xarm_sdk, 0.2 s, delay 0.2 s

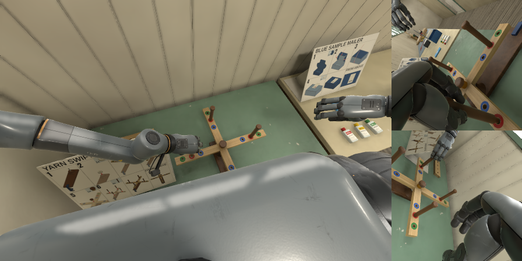R 269 -530 321, 34 3 -94, 40 90 18, 38, tips 17 20 123, 26 74 125, 6 74 124, -15 74 121. L 316 -50 188, 25 -17 -95, 19 97 -12, 9, tips 17 -34 123, 25 -59 124, 6 -60 125, -13 -54 121. Base. Head -14 64. Camera 111 -16 791, 42 -11 -90, -25 -97 0
right.set_servo_cartesian([268.7, -529.9, 321.3, 169.4, 17.2, 153.0])
right.set_gripper_position(335)
right.move_thumb(16.6, 19.6, 123.3)
right.move_index(26.0, 74.1, 124.8)
right.move_middle(5.6, 73.9, 124.4)
right.move_ring(-15.0, 73.7, 120.6)
left.set_servo_cartesian([316.2, -49.7, 188.3, -172.9, 16.1, 170.9])
left.set_gripper_position(78)
left.move_thumb(16.8, -34.4, 122.8)
left.move_index(24.6, -59.3, 124.5)
left.move_middle(5.6, -60.1, 124.7)
left.move_ring(-13.2, -54.1, 120.9)
base.move(0.0, 0.0, 0.0)
head.move(-14.3, 64.2)

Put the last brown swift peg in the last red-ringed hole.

right.set_servo_cartesian([268.2, -529.7, 321.5, 169.4, 17.2, 153.0])
right.set_gripper_position(336)
right.move_thumb(16.8, 19.4, 123.3)
right.move_index(26.2, 74.7, 124.8)
right.move_ring(-15.2, 73.6, 120.5)
left.set_servo_cartesian([315.1, -49.8, 181.5, -172.8, 16.2, 170.9])
left.set_gripper_position(0)
left.move_thumb(19.8, -54.5, 114.9)
left.move_index(23.6, -46.5, 119.6)
left.move_middle(5.6, -50.9, 120.7)
left.move_ring(-13.4, -54.0, 120.9)
